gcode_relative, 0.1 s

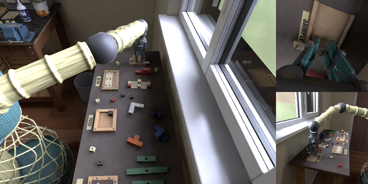R 937 45 40, 0 1 -100, 89 -47 -1, 22. Base. Camera 400 -803 779, 36 58 -73, 86 -52 1

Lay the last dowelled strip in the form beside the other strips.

G91 G1 X-0.7 Y0.4 Z0.6 A-0.3 B-0.3 C0.0 S0.0
